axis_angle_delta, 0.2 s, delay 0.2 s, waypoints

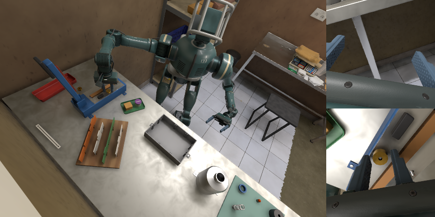R 453 -435 890, 0 1 -100, 32 -95 -1, 32. L 382 277 744, 76 -65 -7, -61 -67 -42, 110. Base. Camera 975 -131 1585, -59 3 -81, -21 96 19

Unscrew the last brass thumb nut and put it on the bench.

right position: 0.0 -0.1 -0.2; rotation: 0.00 0.01 -1.00 40.1
base: 0.0 0.0 0.0
